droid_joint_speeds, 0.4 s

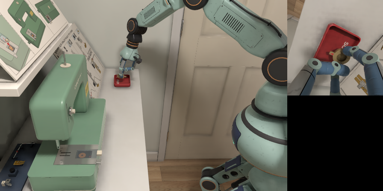R joints 23 49 70 19 45 -54, 609 -216 54, 21 10 -97, 92 32 23, 30, tips 0 19 120, 22 13 150, -21 12 149. Torso joints 260. Base. Camera 226 793 576, 22 -83 -52, -96 -29 5

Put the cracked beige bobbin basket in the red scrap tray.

[0.00, 0.02, -0.01, 0.00, -0.01, -0.01, 0.89, 0.000, 0.000, 0.000, 0.000, 0.000, 0.000, 0.000, 0.000, 0.000, 0.000, 0.000, 0.000, 0.000]
